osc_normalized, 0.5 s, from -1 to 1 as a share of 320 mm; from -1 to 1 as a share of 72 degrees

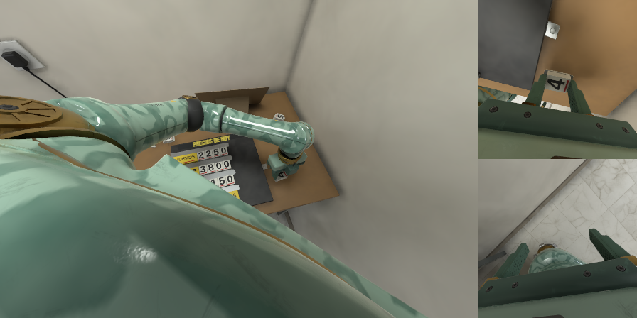R 55 -313 562, -3 -39 -92, -96 -23 13, 110. L 368 17 865, -6 -8 -99, 78 -63 1, 39. Base. Head 32 63. Camera 100 33 1415, 39 24 -89, 53 -85 0

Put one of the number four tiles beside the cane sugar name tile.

[0.000, 0.000, 0.000, 0.000, 0.000, 0.000, -1.00, -0.215, 0.138, 0.000, -0.003, -0.002, -0.792, 0.47, 0.000, 0.000, 0.000, 0.000, 0.000]
